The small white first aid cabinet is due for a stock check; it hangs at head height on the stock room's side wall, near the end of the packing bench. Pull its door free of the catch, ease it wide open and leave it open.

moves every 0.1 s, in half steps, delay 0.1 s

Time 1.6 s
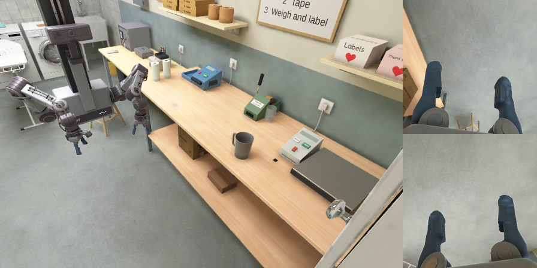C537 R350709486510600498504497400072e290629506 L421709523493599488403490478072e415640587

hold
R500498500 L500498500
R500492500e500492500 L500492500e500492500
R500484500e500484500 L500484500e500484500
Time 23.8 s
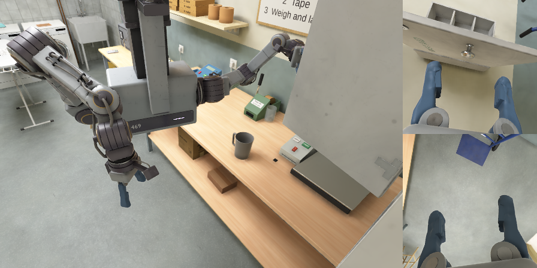C537 R464625350509600495476497403072e412545386 L594571445484500401500600500072e558608510

hold
hold
hold
hold
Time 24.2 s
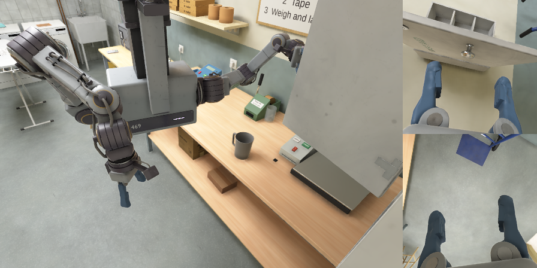C537 R464625350509600495476497403072e412545386 L594571445484500401500600500072e558608510

done
